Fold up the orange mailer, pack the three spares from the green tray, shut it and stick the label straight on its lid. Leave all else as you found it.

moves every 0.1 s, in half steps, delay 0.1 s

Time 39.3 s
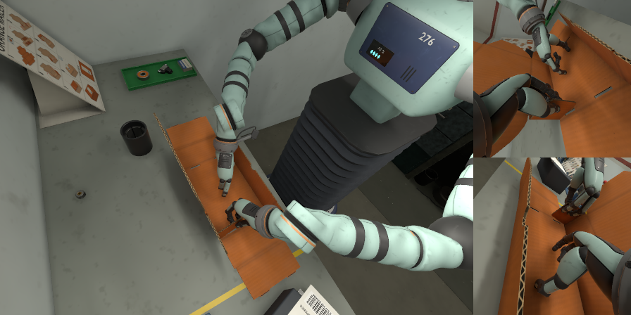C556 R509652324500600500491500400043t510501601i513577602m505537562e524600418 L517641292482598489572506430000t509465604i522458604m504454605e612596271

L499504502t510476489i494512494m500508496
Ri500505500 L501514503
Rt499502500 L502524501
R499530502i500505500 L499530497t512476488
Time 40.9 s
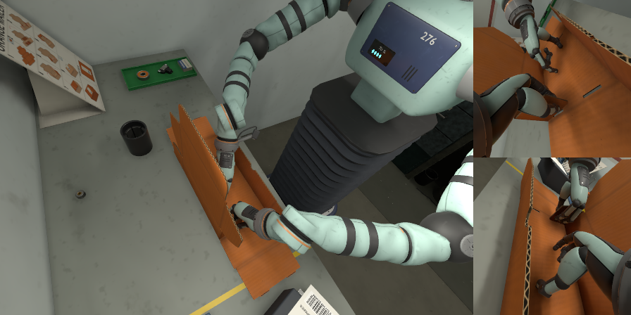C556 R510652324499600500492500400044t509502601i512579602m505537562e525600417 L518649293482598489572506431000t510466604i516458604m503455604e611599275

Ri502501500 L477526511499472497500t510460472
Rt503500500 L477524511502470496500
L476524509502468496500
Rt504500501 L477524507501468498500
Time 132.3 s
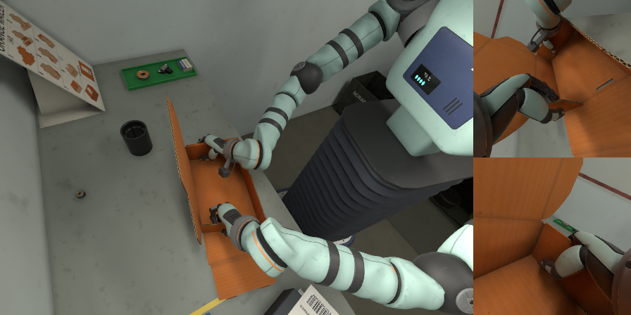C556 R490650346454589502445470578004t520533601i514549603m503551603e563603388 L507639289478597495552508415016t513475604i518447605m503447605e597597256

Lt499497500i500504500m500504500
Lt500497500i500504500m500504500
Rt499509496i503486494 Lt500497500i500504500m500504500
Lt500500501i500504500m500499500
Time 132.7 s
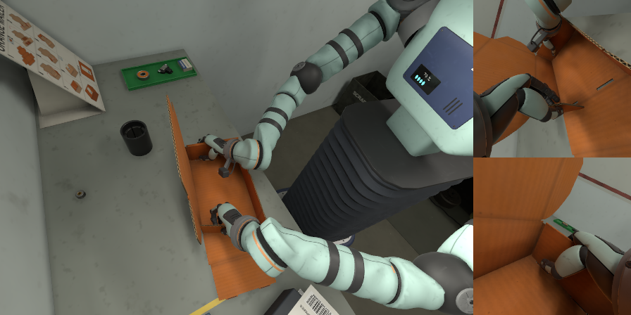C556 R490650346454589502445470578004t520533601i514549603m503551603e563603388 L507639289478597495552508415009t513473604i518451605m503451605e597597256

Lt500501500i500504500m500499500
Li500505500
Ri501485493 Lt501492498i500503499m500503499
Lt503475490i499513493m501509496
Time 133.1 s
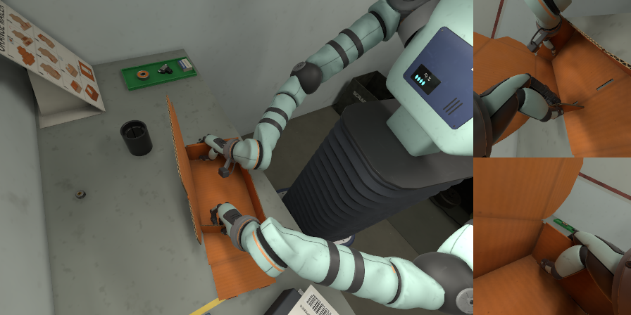C556 R490650346454589502445470578004t520533601i516549603m503551603e563603387 L507639289478597495552508415007t512473604i518457606m503450605e597597256

Lt505463479i498520486m501514493
Ri502485493 Lt506463476i498522485m501516491
Li497521486m500517491
L495500497
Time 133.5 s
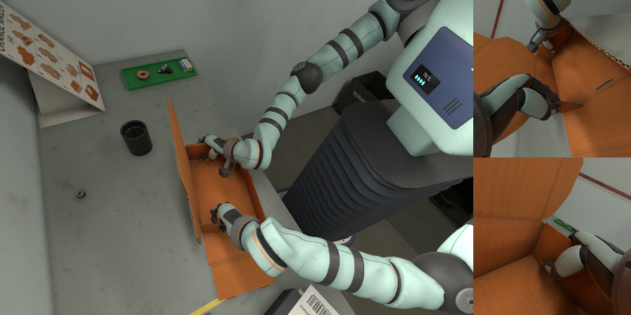C556 R490650346454589502445470578004t520533601i514549603m503551603e563603388 L507639289478597495552508415000t510466603i517460603m503451605e597597256

Ri503485493
Lt509466477
L496502500
L496504503499500497500
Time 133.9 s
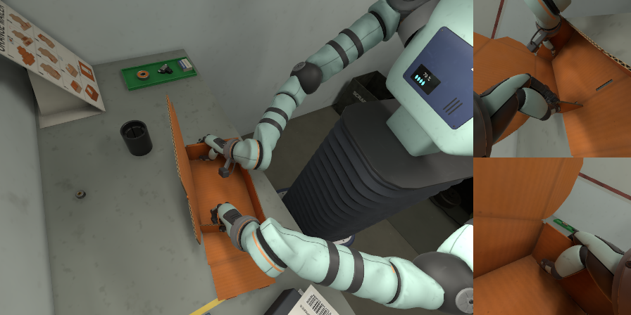C556 R490650346454589502445470578004t520533601i516549603m503551603e563603387 L507639289478597496552508415000t511466603i517460603m504451605e597597256

Ri501484492 L498504504
L499506506
Rt499510495 L501508507499500497500
L501508507
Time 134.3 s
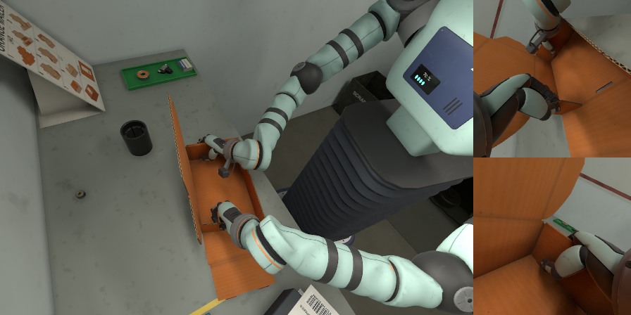C556 R490650346454589502445470578004t520533601i515549603m503551603e563603387 L507639290478597495552507415000t511466603i517459603m504452605e597597256

L501508507499500497500
L501510507
Rt498510496 L499508506499500497500
Ri502484492 L498506504
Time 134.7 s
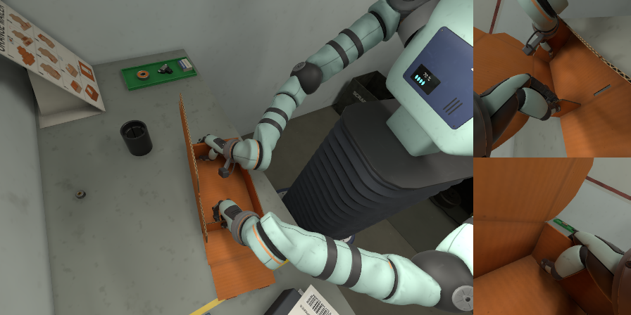C556 R490650346454589502445470578004t520533600i515549603m503551603e563603387 L508640292479598495552506415000t511466603i517459604m504454604e597598257

Lt509466477i498523485m500513492
hold
Ri500483492
R499530497
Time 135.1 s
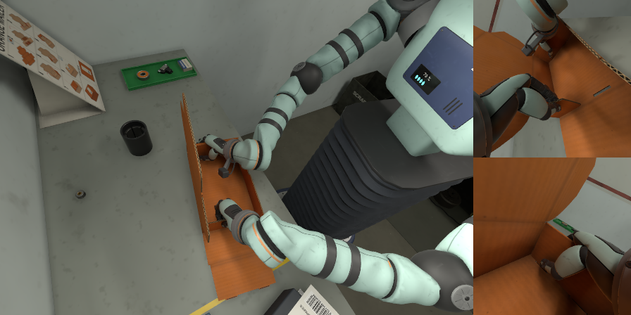C556 R490650346454589503445470578005t520533600i517549603m503551603e563603387 L508641292480598494552506415000t512466603i517459604m507455603e597598257

hold
hold
Rt495502501i502494498m500501502
Rt493494504i503504502m500498502
Rt494493503i504506502 Lt509466477i498523484m497513492
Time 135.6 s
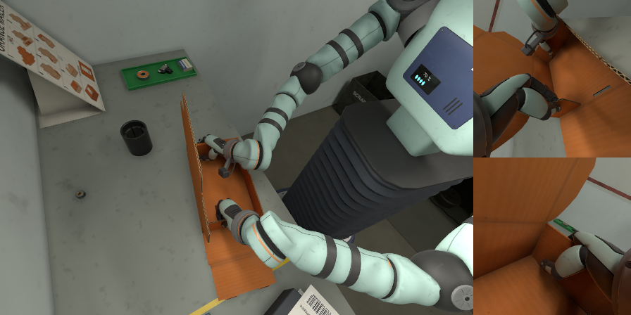C556 R490650346454589502445470578006t518532601i514549603m503552605e563603387 L508641292480598494552506415000t512466603i517459604m507455603e597598257

Ri503506502m500495500
Rt498497501m500494500
Rm500494500 Lm500512494
Rt499500500i500499500m500499500
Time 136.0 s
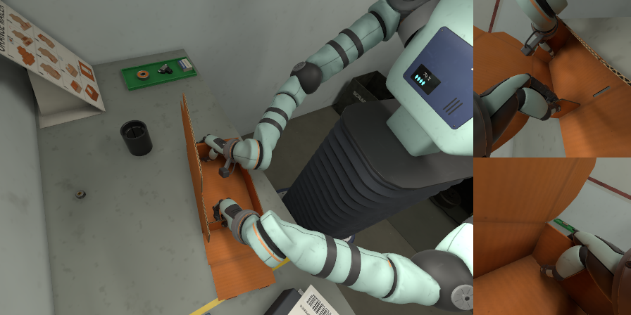C556 R490650346454589502445470578013t513525604i518556605m503546606e563603388 L508641292480598495552506415000t512466603i517459604m503454604e597598257

Rt501515495i500489497m500496497
Rt504531486i499479492m501491494
Rt506538477i499474487m501486491
hold
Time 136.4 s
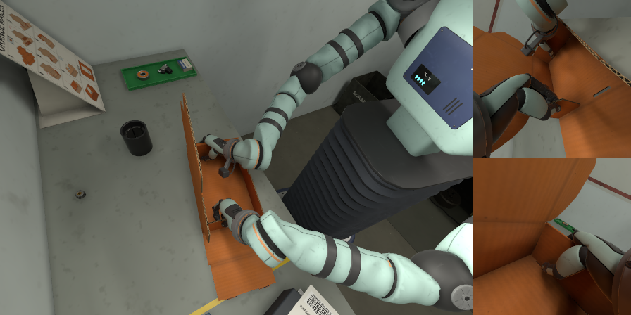C556 R490650346454589502445470578004t514531603i517550604m504545605e563603387 L508641292480598495552506415000t512466603i517459604m503454604e597598257

R500522500t505536477i499476487m500486492
R500516500
R498508499
R498502499
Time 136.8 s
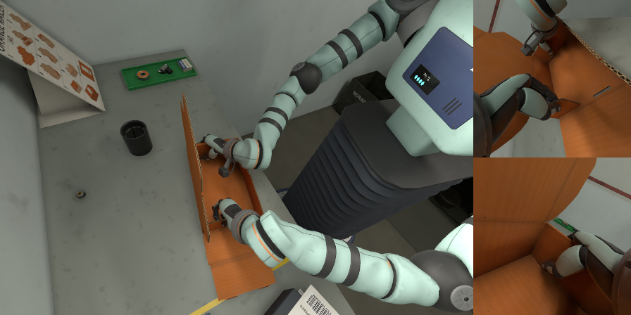C556 R491650346455589502445471578003t515532603i518550604m505544605e563603388 L508641292480598495552506415000t512466603i517459604m503454604e597598257

R498500499
R500500500
hold
hold
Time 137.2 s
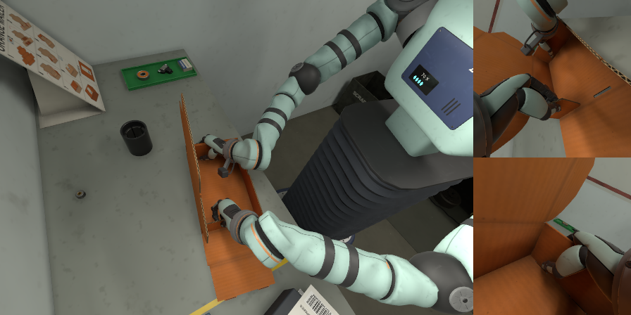C556 R490649346454589502445470578003t515531603i518549604m505544605e563603388 L508641292480598495552506415000t512466603i517459604m503454604e597598257

B500497502
B501487509
B504473518
B506461527
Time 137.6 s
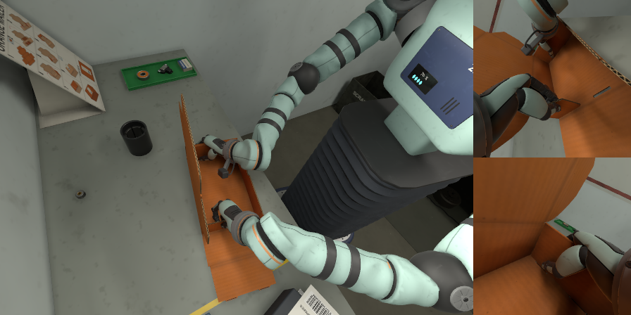C556 R490649345454589501444470577003t515531603i518549604m505544605e562603390 L508641292480598495553507416000t512466603i517459604m503454604e597598258

B507451534
B507445538
B508444538
B508447536
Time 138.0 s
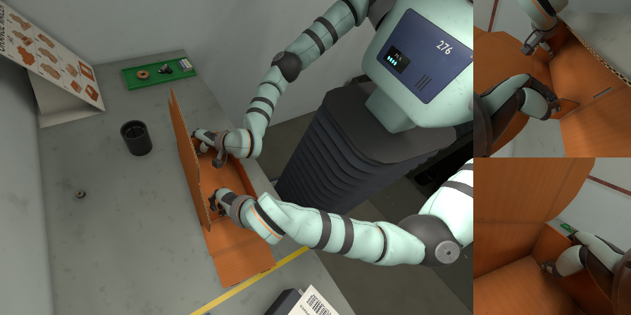C556 R482649351454589495436471571003t515531603i518549604m505544605e551604401 L506641300481598492562506422000t512466603i517458604m503454604e599598274

B506454531
B504466523
B503480514
hold
